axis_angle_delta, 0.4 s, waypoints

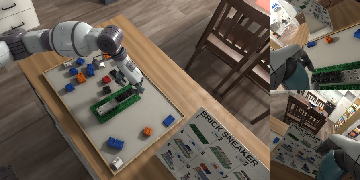R 671 -452 365, 0 0 -100, 100 0 0, 119, tips 21 -14 152, 30 130 154, 6 130 155. L 828 33 63, -1 0 -100, -45 89 0, 21, tips 24 -29 133, 25 -87 135, 9 -54 92. Base. Camera 505 -319 848, 37 36 -85, 82 -56 12

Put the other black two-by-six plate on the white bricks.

right position: 0.0 0.0 0.0; rotation: -0.96 0.18 -0.20 0.1; thumb: 0.0 0.0 0.0
left position: 0.6 4.9 -1.0; rotation: 0.00 0.00 1.00 36.9; gripper: 2.2; thumb: 0.0 0.0 0.0; index: 0.0 -0.1 0.1; middle: 0.0 0.0 0.1
